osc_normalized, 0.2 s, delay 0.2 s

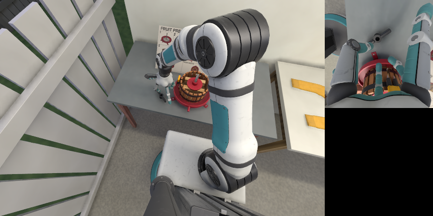R 473 307 119, 4 2 -100, 76 -65 2, 52, tips 0 -34 147, 107 -34 135, 20 28 147, -20 28 147, -113 -37 129. Base. Camera 1 203 843, 41 10 -91, 24 -97 0

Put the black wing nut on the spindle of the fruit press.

[-0.007, 0.027, -0.105, -0.010, 0.016, -0.016, 0.34, 0.000, 0.000, 0.000, 0.000, 0.000, 0.000, 0.000, 0.000, 0.000, 0.000, 0.000, 0.000, 0.000, 0.000, 0.000, 0.000, 0.000, 0.000]
